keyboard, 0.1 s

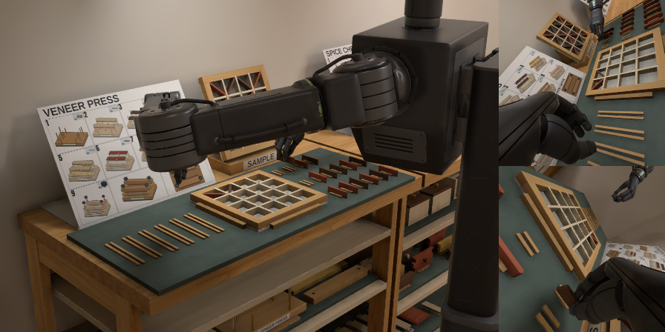R 102 644 1807, -28 95 12, -64 -10 -76, 2, tips 12 32 105, 17 47 104, 4 46 104, -8 33 56, -18 33 51. L -150 540 1382, 0 100 0, -2 0 -100, 13, tips 13 -27 105, 20 -52 106, 5 -52 105, -8 -34 56, -18 -33 50. Base. Camera 705, 0 35 94, 100 0 0

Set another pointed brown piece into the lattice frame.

R> a13 r4 s16 q4 x2
